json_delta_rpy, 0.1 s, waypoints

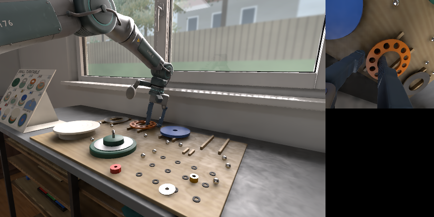R 724 -122 33, -5 21 -98, -25 95 21, 38. Camera 14 -411 251, 94 30 -19, 31 -95 3

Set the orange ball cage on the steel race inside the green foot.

{"arm": {"position": {"x": 0.1, "y": 0.0, "z": 0.4}, "rotation": {"roll": -0.3, "pitch": -0.1, "yaw": -0.6}, "grip": 0.22}}
